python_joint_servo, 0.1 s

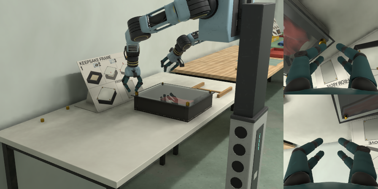R joints 38 58 -74 111 12 -67 -1, 500 -282 982, 60 -22 -77, 34 94 0, 34, tips 18 -25 131, 19 25 131, -19 25 131, -19 -25 131. L joints 68 13 -104 61 78 -55 -81, 530 39 920, 11 -12 -99, 71 70 -1, 21, tips 19 20 131, 19 -17 130, -19 -26 131, -19 26 131. Torso joints 894. Base. Camera -553 1505 1446, 55 -78 -30, -82 -57 0
right.servo_j([0.669, 1.008, -1.293, 1.937, 0.214, -1.174, -0.015])
right.gripper.move(0.034)
right.move_thumb(0.018, -0.025, 0.131)
right.move_index(0.019, 0.025, 0.131)
right.move_middle(-0.019, 0.025, 0.131)
right.move_ring(-0.019, -0.025, 0.131)
left.servo_j([1.194, 0.221, -1.812, 1.068, 1.361, -0.952, -1.412])
left.gripper.move(0.021)
left.move_thumb(0.019, 0.020, 0.131)
left.move_index(0.019, -0.017, 0.130)
left.move_middle(-0.019, -0.026, 0.131)
left.move_ring(-0.019, 0.026, 0.131)
torso.move(0.894)
base.move(0.000, 0.000, 0.000)

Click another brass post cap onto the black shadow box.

right.servo_j([0.672, 1.005, -1.292, 1.933, 0.218, -1.175, -0.019])
right.move_index(0.019, 0.026, 0.131)
right.move_middle(-0.019, 0.026, 0.131)
left.servo_j([1.181, 0.214, -1.818, 1.051, 1.350, -0.934, -1.415])
left.gripper.move(0.025)
left.move_index(0.019, -0.022, 0.132)
